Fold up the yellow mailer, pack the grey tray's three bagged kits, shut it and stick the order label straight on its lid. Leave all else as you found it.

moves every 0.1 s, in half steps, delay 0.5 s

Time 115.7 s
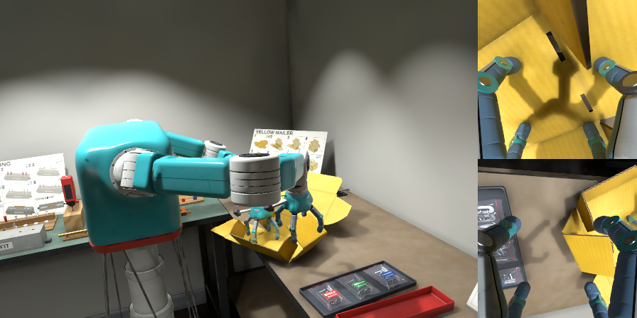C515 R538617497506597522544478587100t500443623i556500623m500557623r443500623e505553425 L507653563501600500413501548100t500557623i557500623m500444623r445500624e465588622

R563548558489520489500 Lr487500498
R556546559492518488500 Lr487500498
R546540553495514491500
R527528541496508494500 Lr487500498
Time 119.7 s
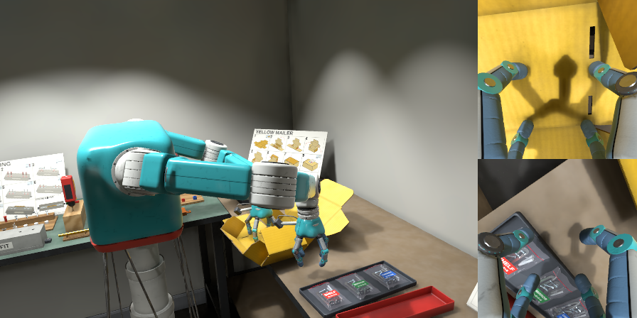C515 R534637489502600495586500552064t500460623i538500623m500538623r462500623e507558427 L508651563500600500411501546087t500550624i548500623m500450624r452500623e466587621

R432486535508502490500 Li509500501m500492501r491500501
R447490563509504484500t500499500m500503500 Lt500501500i511500501m500491501r490500501
R456492583511506483500 Li513500501m500490501r488500501
R462492595512506481500 Li513500501m500489501r487500501
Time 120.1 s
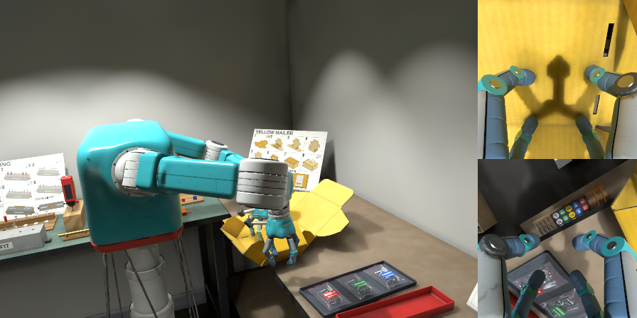C515 R513633485501600499586500552050t500466622i530500622m500529622r471500622e501554418 L510653562500600499408501540073t500546623i539500623m500459623r461500622e466588619

R464492595513506479500 Li513500501m500489501r487500501
R463494593511506478500 Lt500501501i512500501m500489501r487500501
R464496589510506480500 Li511500501r487500501
R472504575510504485500e513530602 L497518503i511500501
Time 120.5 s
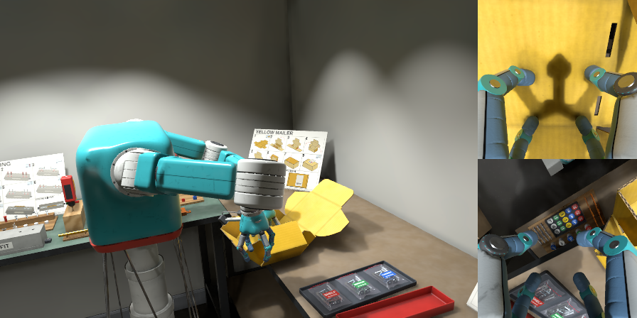C515 R497630497511599506586487549060t500463623i536500623m500536623r463500623e506558426 L510653562501600499408501540075t500546623i542500622m500458623r459500622e466588619

R481516557507504488500e504530575 Lt500501500i509500500r489500500
R497536535505502493500e497534540
R509552516 Lm500497500
R522550509 Li506500500m500498499
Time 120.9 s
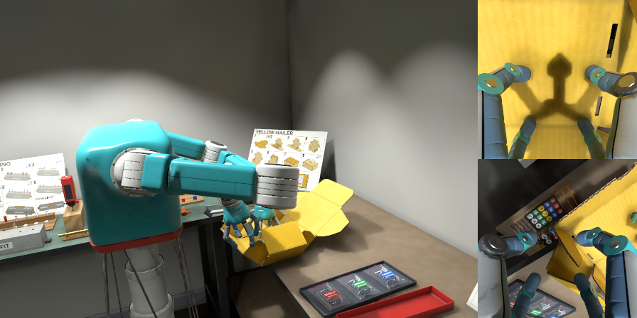C515 R489629517527596513585470544061t500463623i536500623m500537623r463500623e514568451 L510653562501600499408502540082t500547623i547500623m500451624r454500623e466588619

R529538509 Lr494500500
R521522506 Li504500501m500499500r496500501
Li503500500m500502500r497500501
R502500501 Li502500501m500504500r498500501
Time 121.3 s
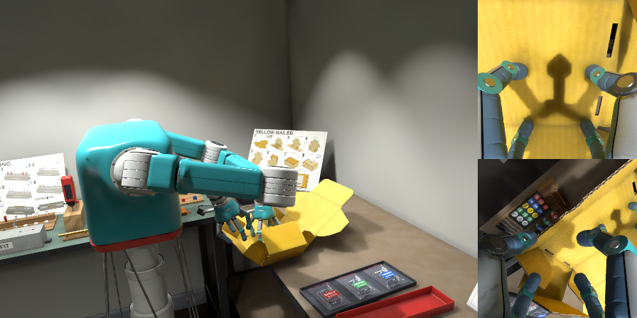C515 R488635526532593516584464541061t500463623i536500623m500537623r463500623e513574461 L510653562501600499408502540084t500547623i550500623m500450624r450500623e466588619

Lm500505500r499500501
Li501500501m500505500r500500501
Li500500501r501500502
Lm500504501r502500502
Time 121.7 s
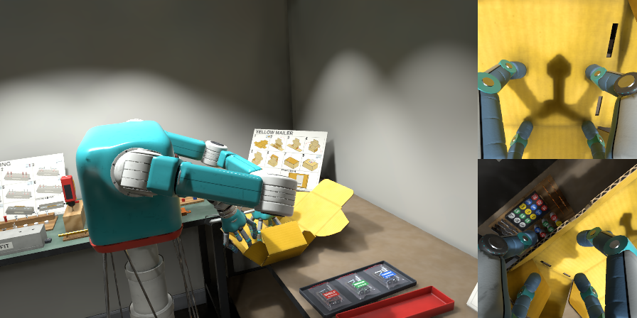C515 R492642527532593516584464541061t500463623i536500623m500537623r463500623e513577460 L510653562501600499408501540085t500547623i550500623m500449623r449500623e466588619

R502498501 Li499500501
Li498500501m500501500r503500501
Lt500499500r504500501
Li497500501m500500499r505500501
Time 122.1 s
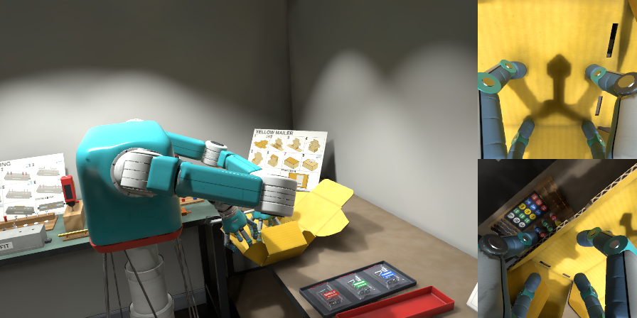C515 R492642527532593516584464541061t500463623i536500623m500537623r463500623e513577460 L510653562501600499408501540082t500547623i550500623m500452623r449500623e466588619

Li496500501m500499500r506500501
R509496506496496505500 Li495500501r507500501
R526492515490488515500
R539488520487484523500 Li494500501r508500501
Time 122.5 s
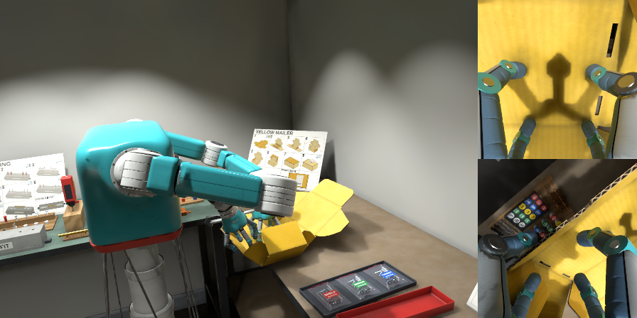C515 R492642527532593516584464541061t500463623i536500623m500537623r463500623e513577460 L510653562501600500408501540080t500547623i550500623m500454623r449500623e466588619

R540488518485484526500 Li493500501r509500500
R535490516482484527500t500501500 Li492500501r510500500
R533496515483486526500
R530510512487488521500 Li491500501r511500500
